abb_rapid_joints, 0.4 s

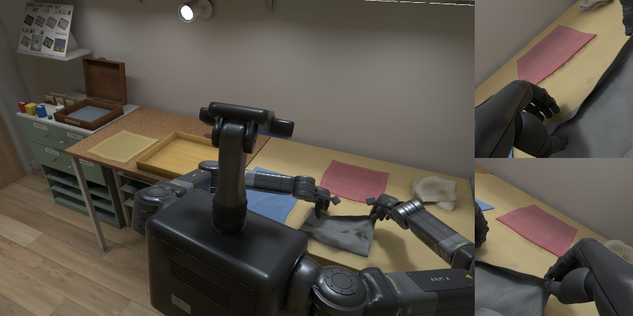R joints 92 53 -99 92 62 -25 46, 632 -204 819, 18 30 -94, 94 22 25, 0, tips 15 41 125, 21 51 126, 4 47 126, -13 47 122, -28 49 109. L joints 79 14 -85 84 30 -68 76, 610 -30 771, 13 -8 -99, -99 6 -13, 34, tips 15 -22 125, 21 -71 125, 4 -71 126, -12 -72 122, -27 -74 110. Torso joints 199. Base. Camera -337 -272 1602, 71 46 -54, 54 -84 -1
T_ROB_R: MoveAbsJ [91.8,52.6,-98.8,91.7,62.4,-25.5,46.2], vmax, fine, tool0;
T_ROB_R: g_MoveTo 0.0;
T_ROB_R: Set_thumb [15.0,40.8,124.6];
T_ROB_R: Set_index [21.2,50.9,125.8];
T_ROB_R: Set_middle [4.1,47.4,125.7];
T_ROB_R: Set_ring [-12.7,46.6,122.0];
T_ROB_R: Set_little [-27.7,48.7,109.3];
T_ROB_L: MoveAbsJ [78.6,14.2,-84.9,83.6,29.9,-68.3,75.8], vmax, fine, tool0;
T_ROB_L: g_MoveTo 33.8;
T_ROB_L: Set_thumb [15.3,-22.5,124.5];
T_ROB_L: Set_index [21.1,-71.2,125.3];
T_ROB_L: Set_middle [3.9,-71.4,125.5];
T_ROB_L: Set_ring [-12.4,-71.6,121.7];
T_ROB_L: Set_little [-27.2,-73.7,109.5];
Set_torso [199.2];
Set_base [0.0,0.0,0.0];

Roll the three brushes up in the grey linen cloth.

T_ROB_R: MoveAbsJ [91.8,52.6,-98.8,91.7,62.5,-25.4,46.1], vmax, fine, tool0;
T_ROB_R: g_MoveTo 0.3;
T_ROB_R: Set_thumb [17.1,59.6,117.3];
T_ROB_R: Set_index [20.4,38.9,120.8];
T_ROB_R: Set_middle [4.7,41.7,122.6];
T_ROB_R: Set_ring [-12.7,47.0,121.9];
T_ROB_R: Set_little [-27.7,49.4,109.3];
T_ROB_L: MoveAbsJ [78.7,13.7,-84.5,81.0,30.5,-66.7,74.3], vmax, fine, tool0;
T_ROB_L: g_MoveTo 17.4;
T_ROB_L: Set_thumb [15.3,-31.5,124.6];
T_ROB_L: Set_index [21.0,-63.0,125.3];
T_ROB_L: Set_middle [3.9,-61.3,125.6];
T_ROB_L: Set_ring [-12.4,-62.9,121.7];
T_ROB_L: Set_little [-27.3,-66.8,109.6];
